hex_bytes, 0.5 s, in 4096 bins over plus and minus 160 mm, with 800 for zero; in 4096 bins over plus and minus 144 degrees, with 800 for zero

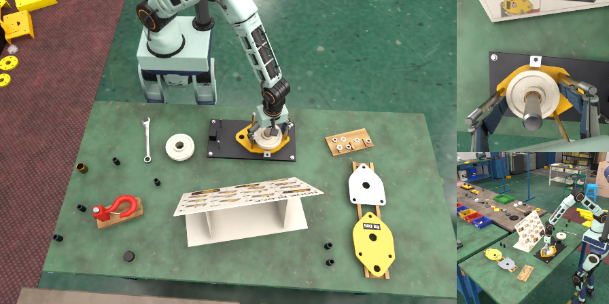R 130 1051 584, 0 100 0, -96 0 -28, 119. Base. Camera 1096, -2 90 44, 100 2 0

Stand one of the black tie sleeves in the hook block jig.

80E83637680080080023F800800800
